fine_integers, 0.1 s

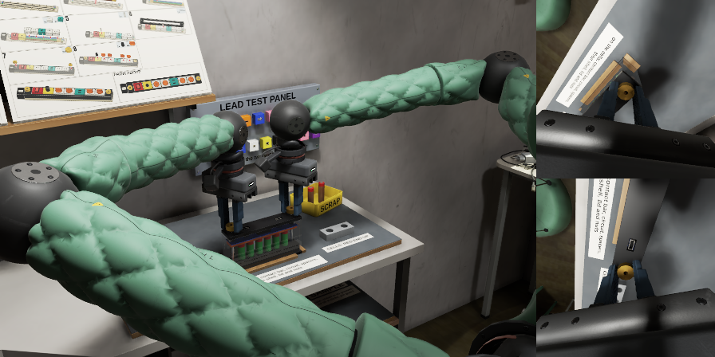R 734 -95 129, 0 0 -100, 96 29 0, 23. L 761 54 130, 0 0 -100, 95 31 0, 23. Camera -71 626 656, 72 -58 -39, -64 -77 -3
73392,-9519,12913,-18732,-25179,21,2281,76122,5380,13011,18423,25439,7,2320

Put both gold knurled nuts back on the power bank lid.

73494,-9580,12866,-24169,-19998,12,1812,76040,5453,12873,23949,20338,1,1836
